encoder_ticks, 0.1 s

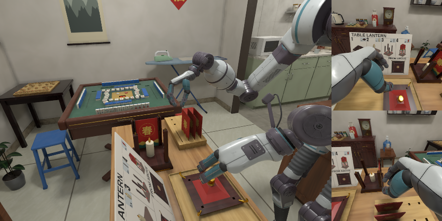R joints 21 32 4 122 37 -79 47, 635 -298 231, 19 47 -86, 94 -35 1, 14, tips 21 41 153, 33 76 155, 9 75 155. L joints 42 45 -39 120 31 -65 78, 663 111 208, 14 -53 -84, -97 -24 -1, 57, tips 22 -20 153, 30 -97 154, 5 -97 154. Torso joints 539. Camera 888 447 576, -22 -87 -44, -97 26 -3
2282,2410,2092,3441,2464,1153,2584,14,21,41,153,33,76,155,9,75,155,2526,2555,1602,3413,2400,1313,2937,57,22,-20,153,30,-97,154,5,-97,154,539

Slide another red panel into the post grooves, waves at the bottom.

2256,2447,2113,3420,2589,1188,2478,14,21,41,153,33,76,155,9,75,155,2526,2555,1601,3413,2399,1312,2937,57,22,-19,153,30,-96,154,5,-97,154,539
